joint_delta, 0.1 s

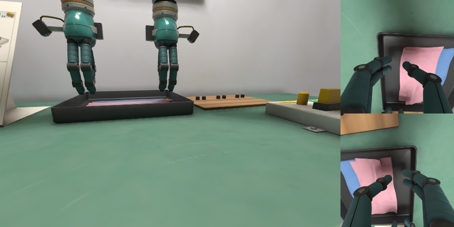R joints 130 54 -88 82 -74 86 56, 585 -112 74, -1 2 -100, -100 2 1, 22, tips 0 -20 146, 12 19 147, -12 20 147. L joints 120 45 -70 78 -86 97 59, 585 69 73, 0 0 -100, 100 -1 0, 22, tips 0 20 145, 12 -19 147, -12 -19 147. Torso joints 332. Base. Head -14 14. Camera 179 -23 102, 94 -24 -25, -25 -97 0

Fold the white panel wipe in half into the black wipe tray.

R506500503495504509498501t500500500i500500500m500500500 L507501503499505507501500t500500500i500500500m500500499 B500500500
